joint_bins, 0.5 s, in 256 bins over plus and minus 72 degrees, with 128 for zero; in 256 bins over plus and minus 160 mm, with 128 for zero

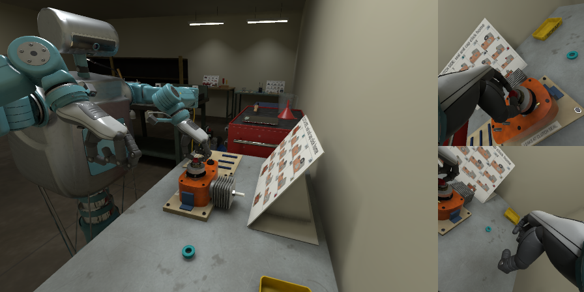R joints 94 69 -58 125 -106 92 -128, 475 -297 234, 0 0 -100, 100 -1 0, 28, tips 16 17 107, 16 76 108, 6 44 75. L joints 99 6 -83 90 52 -92 81, 546 -43 146, 0 0 -100, -100 1 0, 6, tips 18 -32 107, 19 -61 108, 6 -44 69. Torso joints 252. Base. Camera 777 -576 430, -26 89 -37, 96 29 3

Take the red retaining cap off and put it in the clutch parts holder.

128 128 128 128 128 128 128 73 128 128 128 128 128 128 128 128 128 130 128 127 128 130 128 129 0 129 128 128 128 128 128 128 128 125 128 128 128 128
